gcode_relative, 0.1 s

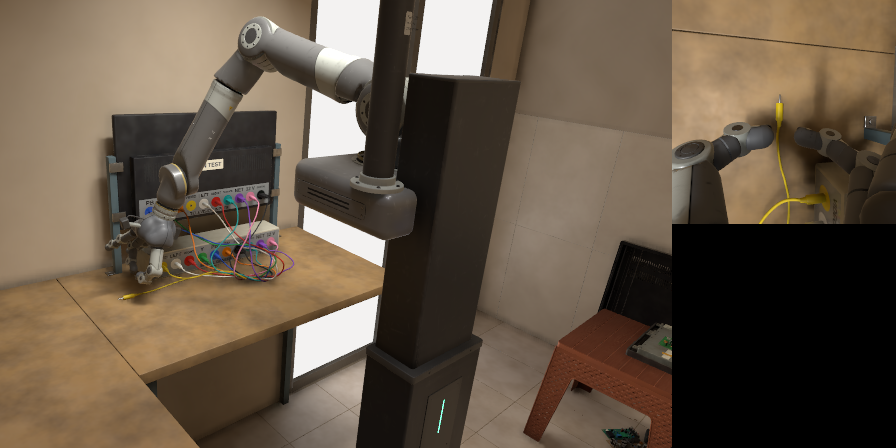R 605 311 64, 14 38 -92, 99 -1 15, 21, tips 0 -23 158, 30 125 157, 0 21 160, -30 125 157. Base. Camera -623 775 675, 69 -65 -33, -66 -74 8

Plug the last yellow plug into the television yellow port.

G91 G1 X0.0 Y0.0 Z0.0 A0.0 B0.0 C0.0 S20.7
